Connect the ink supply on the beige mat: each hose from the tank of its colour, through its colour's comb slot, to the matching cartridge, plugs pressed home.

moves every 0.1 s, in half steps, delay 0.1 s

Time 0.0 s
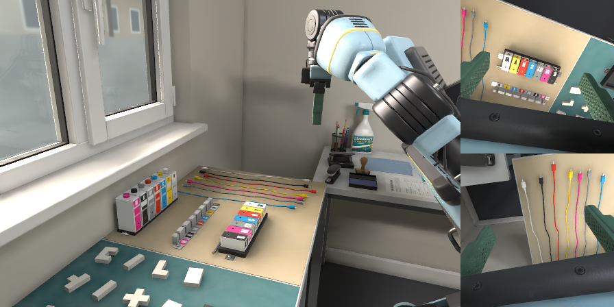C518 R576557550500600499477500403110e649525561 L554547458500600499477499403110e579528395

hold
R500496500 L500496500
R502486499e503486498 L502486499e504486500
R502472499e505470497 L504472500e507472500
R503460501e506458494 L504460500e510460501
R501454502e505456492 L500452500e513456506
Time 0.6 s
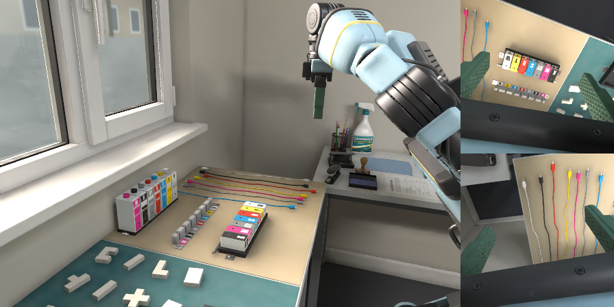C518 R577551550500600499477499403110e649519560 L555541458500600499477499403110e580523395

R500444500501500502500e501454490 L498444501501500502500e516454511
R499450498e501458490 L500452500e513458509
R500462500e501462494 L500462500e509462503
R500464500e502462496 L500464500e508462505
R500460500e501460494 L500460500e509460506
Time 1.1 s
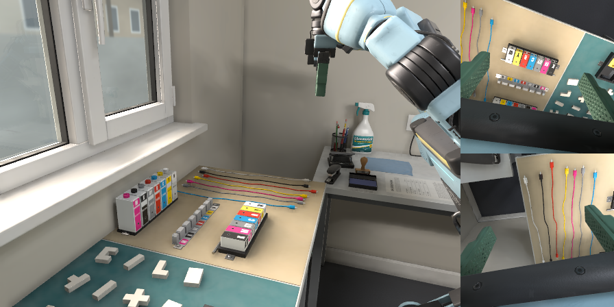C518 R577538550499600500477500403110e650508557 L555528458499600500477499403110e584511397

R500460500e500462496 L500460500e510460505
R500460500e500462496 L500460500e510460508
R500462500e500462496 L500462500e508462505
R500464500e501462497 L500464500e508462505
R500460500e500462496 L498462501e509460506
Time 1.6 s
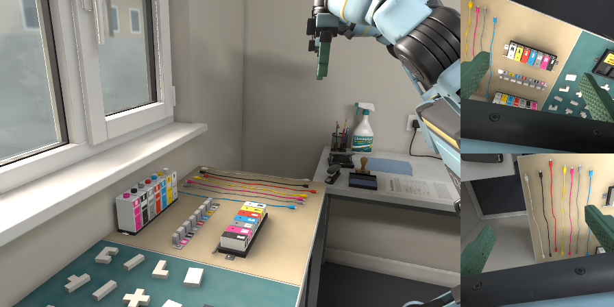C518 R577528550500600500477500403110e650497556 L555518458499600500477499403110e586501398

R500458500e498460494 L500458500e510460508
R500464500e500462496 L500464500e508462505
R497466499e501462497 L498466501e505464504
R497472499e500462500 L498472501e503464501
R497482499499500498500e498472501 L497484499499500498500e501472497
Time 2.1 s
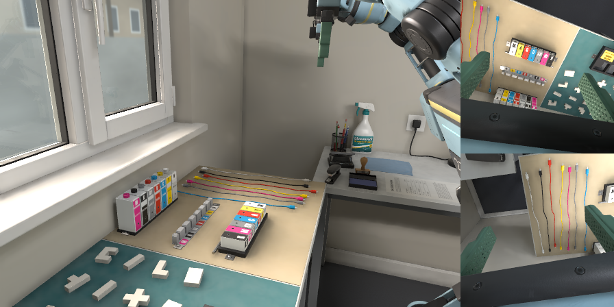C518 R577518550499600500477500403110e650487555 L555508458499600500477500403110e588490399

R498498501 L497498499
hold
hold
hold
hold
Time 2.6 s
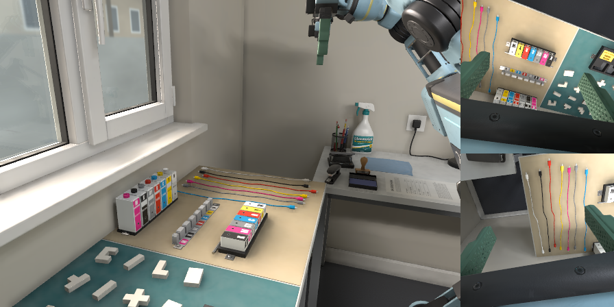C518 R576517550500600499477499403110e649486555 L554508458500600499477499403110e588489399

L500498500 B501500501
B508503504
R498500501 B520509510
B532515516
B543519522
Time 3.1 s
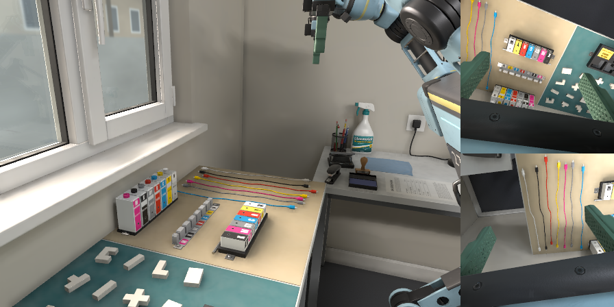C518 R566517546500600499480499402110e638486553 L547507454499600499480499402110e581489395

B550523525
B554525527
B555525528
B551523526
B544520523
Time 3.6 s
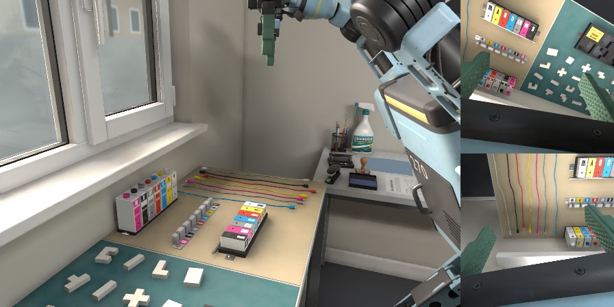C518 R524518527501600499490500401110e596486542 L514508433500600499490499401110e555489379

B535515518
B524510512
B511505505
hold
hold
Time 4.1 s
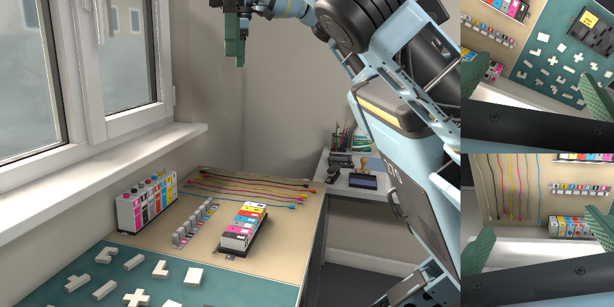C518 R508518519501600500493500400110e580486536 L502508425500600499494499400110e545489372

hold
hold
hold
hold
hold
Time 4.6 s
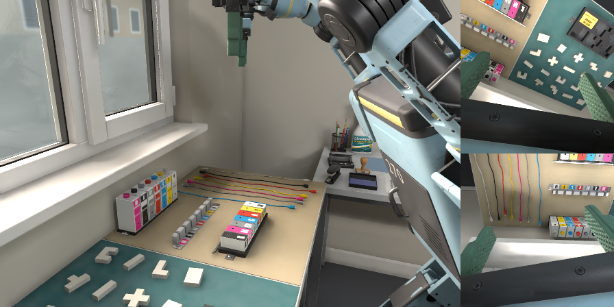C518 R509517519501600499493499400110e580486536 L503508425500600499494499400110e546489372

hold
hold
R496502502501500502500
R493502505502500506500
R489500509503498507500
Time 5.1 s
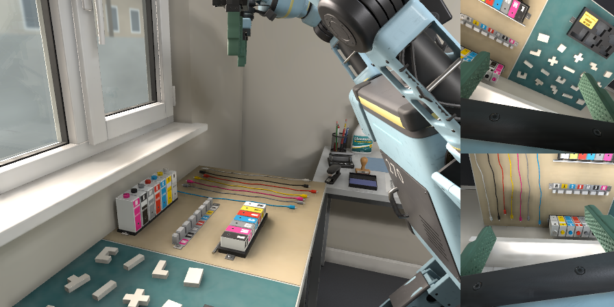C518 R509518519499600500493500400110e581486536 L503507425500600499494499400110e546489372

R486500513506498508500
R480502515507496512500
R477502518509496516500
R474500520510496518500
R471498523511494521500
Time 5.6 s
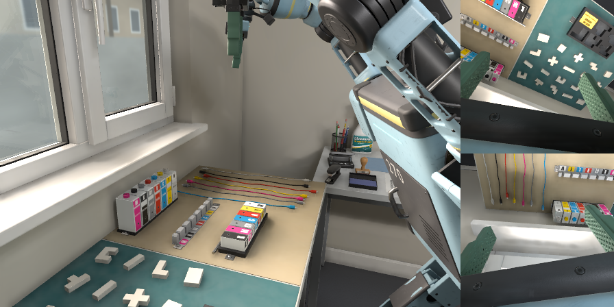C518 R504518523488599506496506400110e581486537 L503507425500600499494499400110e546489372

R467494525512492523500
R464492527516490526500
R460488528516488528500
R458484529520486531500
R457476527521484533500
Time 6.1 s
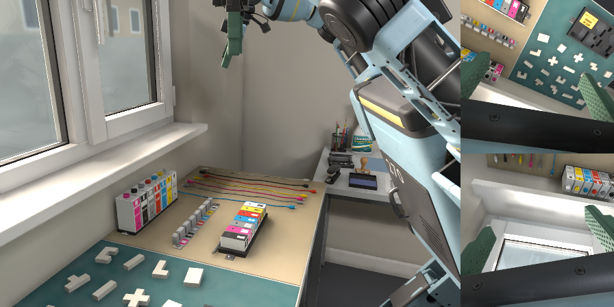C518 R493515532461590519503522402110e585487541 L503507425500600499494499400110e546489372

R456470525523482534500
R454464524526480535500
R453458518529478537500
R457452512530474539500
R460444504532470539500
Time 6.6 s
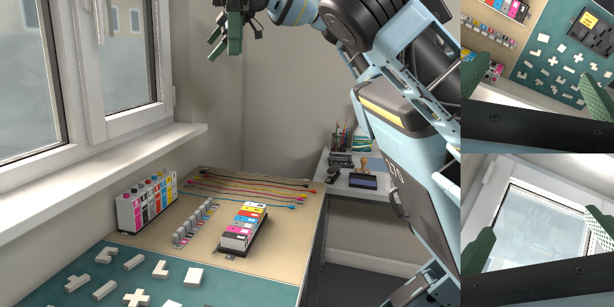C518 R481505538430566528510548413110e590488545 L503507425500600499494499400110e546489372

R465440495536468539500
R470444485536466539500
R473462477530464535500
R474496474520464526500
R475530472511462519500e505534531
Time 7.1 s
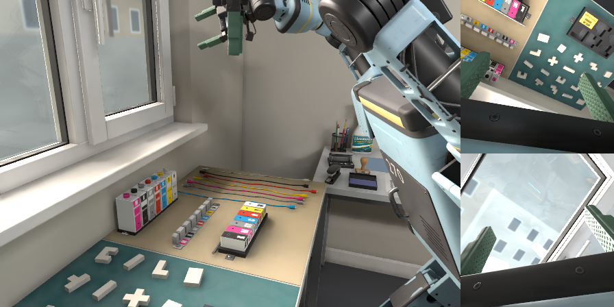C518 R472494534407532516514575435110e593493551 L503507425500600499494499400110e546489372

R477552473504462514500e502538530
R485560471499462513500e501544532
R494560472497462514500e503546533 L500500500
R504544483507462521500e512546534
R517510510529468533500e527542532
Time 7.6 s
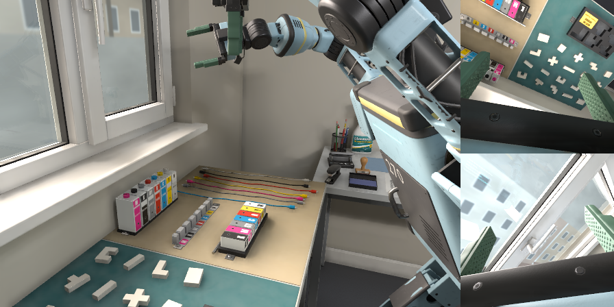C518 R468508527403517483524580445110e595505559 L503507425500600499494499400110e546489372

R530476539552478545500e541536530
R538458549564486548500e548528525
R541464545570490546500
R542478536571490543500
R543492529570490542500
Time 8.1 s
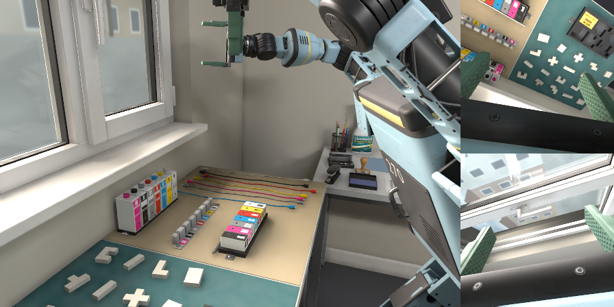C518 R479501538405492470490599504110e607512566 L503507425500600499494499400110e546489372

R544506520572490541500e531548521
R543520510573488538500e528552520
R542534501572486534500
R541546495573486532500
R537558490573484532500
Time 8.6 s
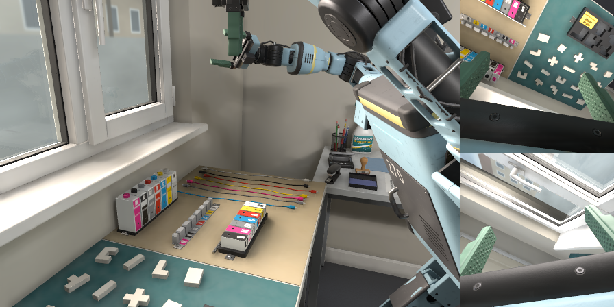C518 R490508540413488452457566562110e614525571 L503507425500600499494499400110e546489372

R535568485572480530500
R531580482570478526500e504548509
R529586481568478525500e501552508
R528592479568474525500e496548506
R525596478567472523500e491542504
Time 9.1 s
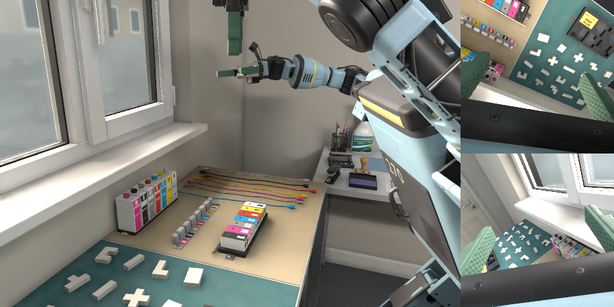C518 R498529534426506433433503574110e615538573 L503507425500600499494499400110e546489372

R522600480565472520500e488538503
R520600481565470520500e485542500
R519600483563468519500e481540502
R517600488561466515500e478538499
R514592492558464514500e475532498
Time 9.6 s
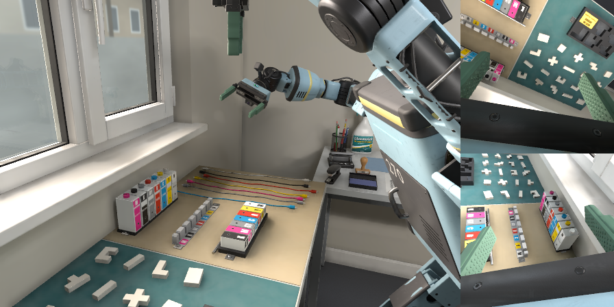C518 R503557529443538427420453538110e611549573 L503507425500600499494499400110e546489372

R511588495558464514500e472526497
R510584498556464513500
R507578501554464509500
R505570507551466508500e469520494
R501562513550468509500e471514493
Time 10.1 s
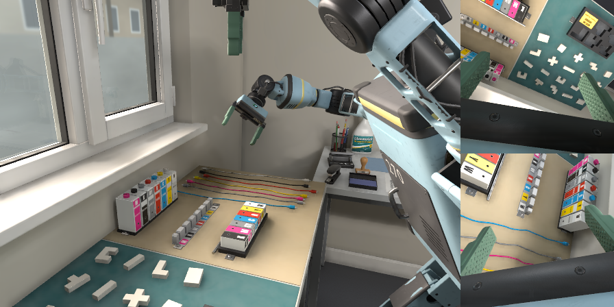C518 R505579528460569440423439481110e603556572 L503507425500600499494499400110e546489372

R500554515549468507500e471512493
R498548516545468504500e468510492
R496540517543470503500e468508492
R493534520543472503500e470508491
R493526520540474502500e470506491
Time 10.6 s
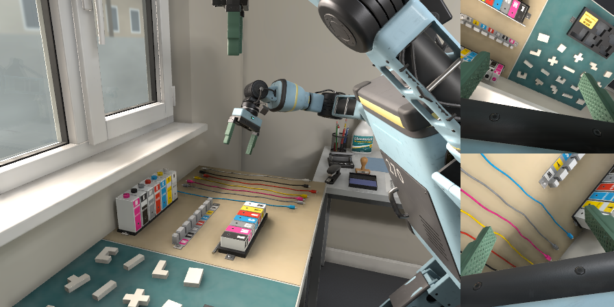C518 R505592533471589464439454436110e594559570 L503508425500600499494499400110e546489372

R493518520538476501500e473502492
R491514519535478500500e475504491
R491510519530480500500e475502491
R491506519528482499500e480496493
R492504517526484500500e480496493
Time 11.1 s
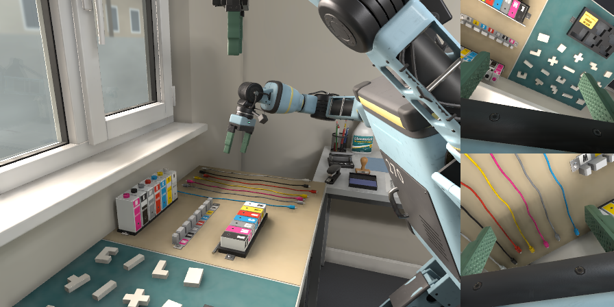C518 R502595538476596488455478414110e588559568 L503508425500600499494499400110e546489372

R491500515524486500500
R493500514522490499500
R492496512517492499500
R495498509514492498500
R497498508513494499500
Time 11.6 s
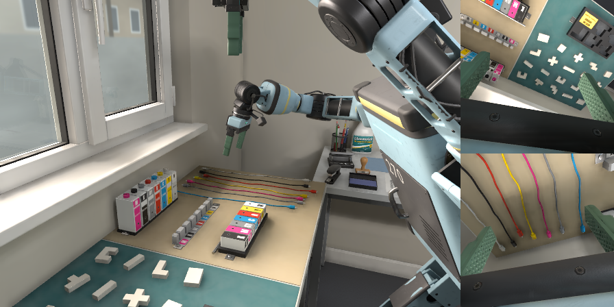C518 R500595541477597504464495407110e584559566 L503507425500600499494499400110e546489372

R498498505509496501500
R497498503504496500500
R499500503502498499500
R500500500
hold
hold
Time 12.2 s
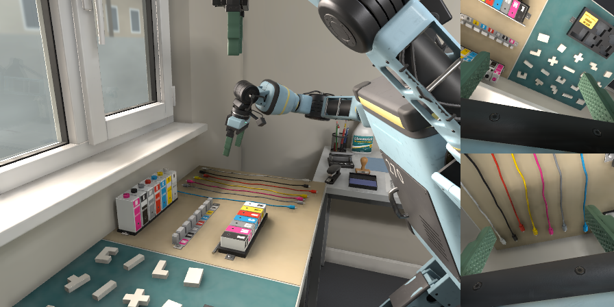C518 R500595542477597508466500406110e583559566 L503507425500600499494499400110e546489372

hold
R482494508501500502500 L511512476
R459492516502500504500 L524528448
R436514519505500511500 L531538426
R423542524506500519460 L537544414
R421562530508500525460 L541546413e517514382
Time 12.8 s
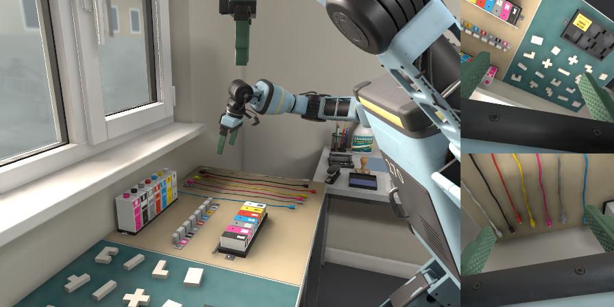C518 R490596546472595510466500406110e577561563 L508514413500600499494499400110e546490350

R423566529509500527460 L542546415e524518389
R426568525510500528460 L541546413e527524397
R428570525509500527460 L540548411
R434566524508500523460 L540548411
R443558520507500517500 L541546413500500500500
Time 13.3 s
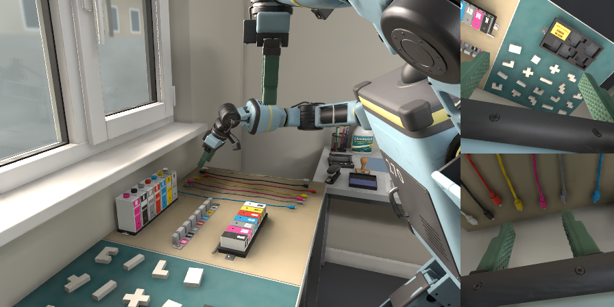C518 R470614553451586518466500406044e572570557 L519527389500600499494499400110e553498321

R457546516504500509500 L540546411
R470530511 L540548411e539562418
R485514505 L540548411
R496504502501500502500 L540548411
L541546413
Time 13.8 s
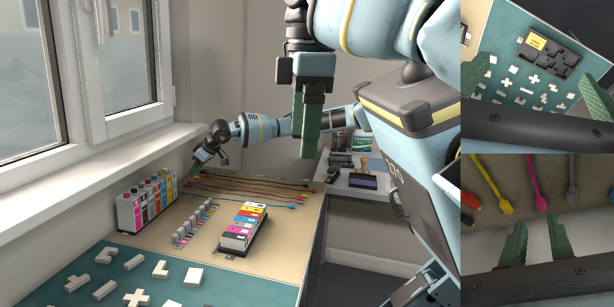C518 R461623556447582520466500406026e568573553 L529539367499600500494500400110e562511302

R500500500 L540546415
L534540427
L528532440
L515518465
hold
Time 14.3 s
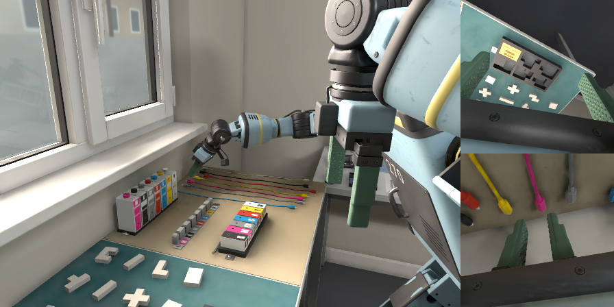C518 R461623556446582520466500406026e568573553 L539551345500600500493500400110e579529287

hold
hold
R494514496504500509495 L500500500
R489528490505498517500
R493534490503498512500
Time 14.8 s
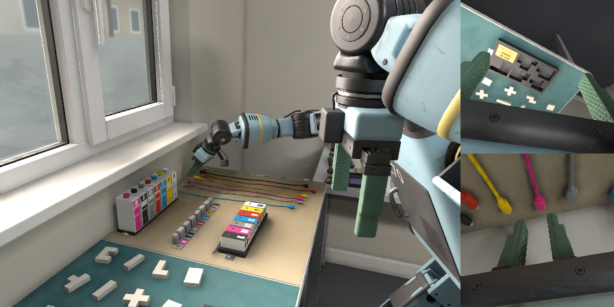C518 R460625556443579521466501406021e569575553 L539551344500600500493500400110e579529287

R498530496
R500522500
R500512500
R501506502
hold
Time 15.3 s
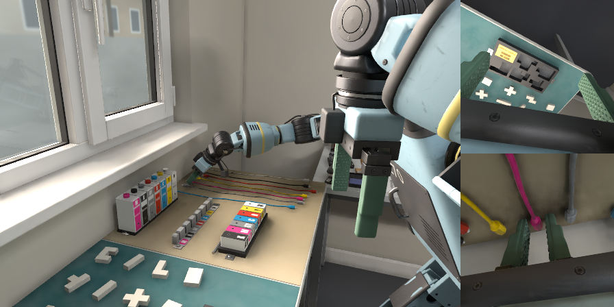C518 R460631555440577521467500406021e569578552 L539551344500600500493500400110e579529287

hold
R501502502500500500479
hold
hold
hold
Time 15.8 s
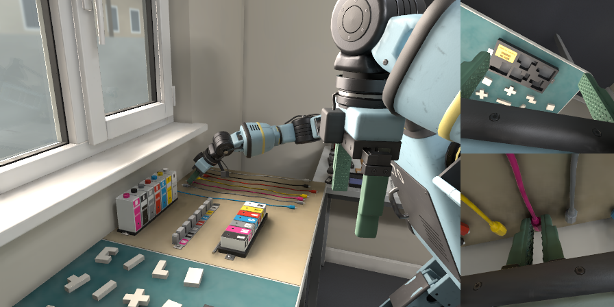C518 R460631555439577521467500406011e569578552 L539551344500600500493500400110e579529287

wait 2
R516478487
R532452469
R532434443
R523432416498500501500
R507440399496500502500
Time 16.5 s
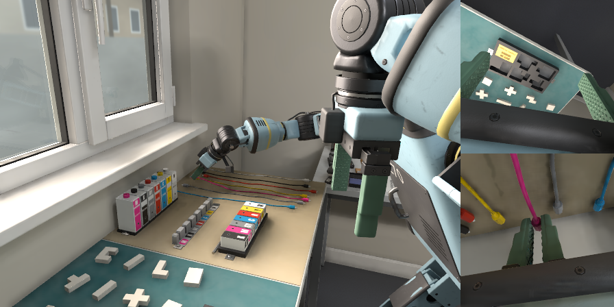C518 R465623548439577521467500406011e573575556 L539551344500600500493500400110e579529287

R494452389494500502500
R484466383494500501500
R477478381494500501500
R473488381494500502500
R470496385494500502500
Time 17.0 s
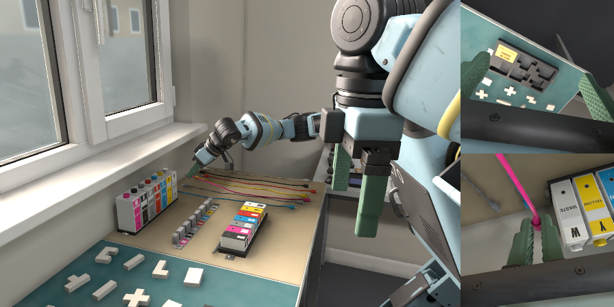C518 R462611515439577517467494406011e560576545 L539551344500600500493500400110e579528287

R467502383494500502500
R465508384494500502500
R464516387494500502500
R462522388494500502500
R461528390494500502500
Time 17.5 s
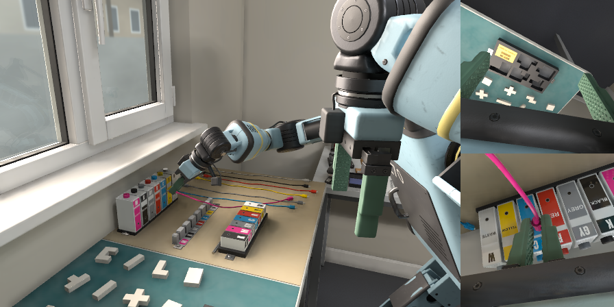C518 R453613484437577513467489406011e546579523 L539551344500600500493500400110e579528287

R462534397e463492409
R466538412496500502500e466478421
R470536430e473474431
R477534456e482480449
R483526477
